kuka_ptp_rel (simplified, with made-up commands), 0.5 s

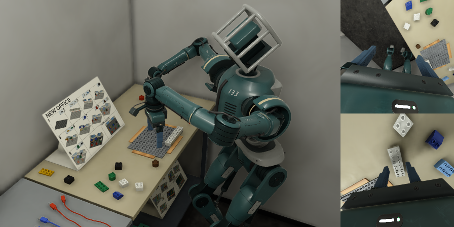R joints 75 101 -96 113 -96 71 -107, 289 -496 51, 0 -1 -100, -87 -49 1, 46. L joints 111 29 -91 90 -72 99 -118, 468 111 297, 0 0 -100, 0 -100 0, 110. Torso joints 378. Base. Camera 780 1214 1103, -27 -81 -52, -95 32 1

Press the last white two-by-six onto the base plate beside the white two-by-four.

R: PTP_REL {A1 -2.05, A2 -1.31, A3 -2.08, A4 -1.34, A5 -1.11, A6 -3.99, A7 -0.29}
